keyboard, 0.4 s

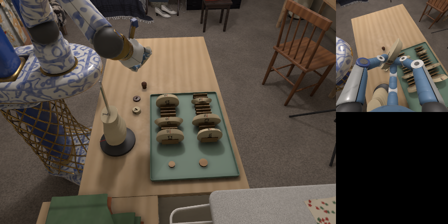R -102 473 678, 19 67 72, 72 40 -57, 10, tips 0 -18 147, 6 8 143, -7 8 143. Base. Camera 803, 0 75 66, 100 0 0

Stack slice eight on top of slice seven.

> a55 r27 s33 i15 e24 j7 x10 index 1 1 1 middle -1 1 0
